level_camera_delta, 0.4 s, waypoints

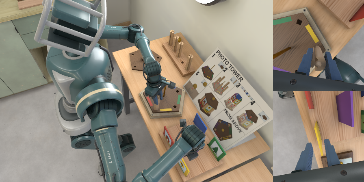R 189 882 278, 4 100 3, 92 -4 39, 26. L 103 927 568, 18 97 -15, -64 0 -77, 26. Base. Camera 1052, -1 83 56, 100 1 0

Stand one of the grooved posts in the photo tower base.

R501500500 L501516500500500500475 B500500500
